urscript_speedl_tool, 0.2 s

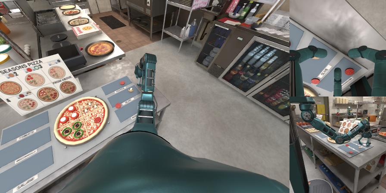R -21 550 518, 0 100 -1, 66 -1 -76, 52, tips 0 -34 139, 30 17 139, -30 17 140. Base. Head -10 55. Camera 650, 0 82 57, 100 0 0

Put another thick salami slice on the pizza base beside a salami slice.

speedl(in_tool([0.003, 0.002, 0.001, 0.00, 0.00, 0.00]), a=5)
rq_move(166)
set_thumb([0.000, 0.000, 0.000])
set_index([0.000, 0.000, 0.000])
set_middle([0.000, 0.000, 0.000])
set_base([0.000, 0.000, 0.31])
set_head([0.00, 0.00])
